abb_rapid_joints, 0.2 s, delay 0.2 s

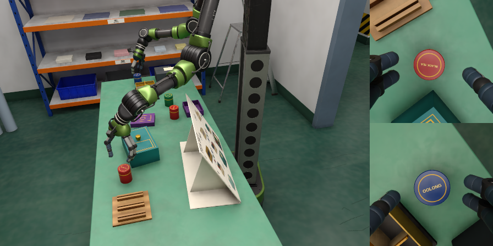R joints 16 11 71 40 -69 77, 594 -305 105, 26 -13 -96, -34 -94 3, 71, tips 0 -45 146, 12 44 146, -12 43 147. L joints 49 18 67 35 -59 94, 485 630 130, 7 29 -96, 94 -33 -3, 72, tips 0 45 145, 12 -44 147, -12 -44 147. Torso joints 819. Base. Camera 155 1532 867, 6 -84 -54, -100 -4 -5
T_ROB_R: MoveAbsJ [16.0,11.5,71.5,40.2,-69.1,77.4], vmax, fine, tool0;
T_ROB_R: g_MoveTo 71.1;
T_ROB_R: Set_thumb [0.0,-44.6,145.6];
T_ROB_R: Set_index [11.5,44.1,146.5];
T_ROB_R: Set_middle [-11.5,43.2,146.9];
T_ROB_L: MoveAbsJ [48.9,17.9,66.9,34.6,-59.5,94.2], vmax, fine, tool0;
T_ROB_L: g_MoveTo 71.6;
T_ROB_L: Set_thumb [0.0,44.6,145.5];
T_ROB_L: Set_index [11.5,-44.1,146.7];
T_ROB_L: Set_middle [-11.5,-44.1,146.7];
Set_torso [818.9];
Set_base [0.0,0.0,0.0];

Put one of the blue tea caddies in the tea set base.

T_ROB_R: MoveAbsJ [16.1,12.6,66.3,41.2,-66.1,74.6], vmax, fine, tool0;
T_ROB_R: g_MoveTo 71.3;
T_ROB_R: Set_thumb [0.0,-44.9,145.6];
T_ROB_R: Set_index [11.5,43.7,147.2];
T_ROB_R: Set_middle [-11.5,43.6,146.9];
T_ROB_L: g_MoveTo 71.8;
T_ROB_L: Set_thumb [0.0,45.5,145.6];
T_ROB_L: Set_index [11.5,-44.2,147.0];
T_ROB_L: Set_middle [-11.5,-44.2,147.0];
Set_base [0.0,-0.2,0.0];
